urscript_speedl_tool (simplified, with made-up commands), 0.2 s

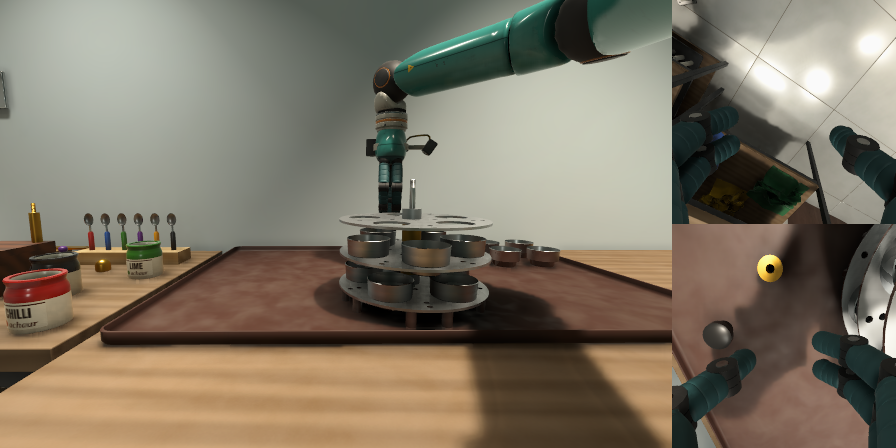R 102 42 587, -1 100 0, -15 -1 -99, 40, tips 0 -29 145, 12 28 147, -12 29 147. L -509 -17 -97, 0 100 0, -85 0 -53, 66, tips 0 42 145, 12 -41 147, -12 -40 147. Base. Head -46 7. Camera 160, 0 12 99, 100 0 0

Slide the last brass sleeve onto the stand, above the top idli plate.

right: speedl(in_tool([0.172, -0.046, 0.120, 0.00, 0.00, 0.00]), a=5)
right: rq_move(173)
right: set_thumb([0.000, 0.000, 0.000])
right: set_index([0.000, 0.000, 0.000])
right: set_middle([0.000, 0.000, 0.000])
left: speedl(in_tool([0.000, 0.000, 0.000, 0.00, 0.00, 0.00]), a=5)
left: rq_move(120)
left: set_thumb([0.000, 0.000, 0.000])
left: set_index([0.000, 0.000, 0.000])
left: set_middle([0.000, 0.000, 0.000])
set_base([0.000, 0.000, 0.00])
set_head([0.00, 0.00])
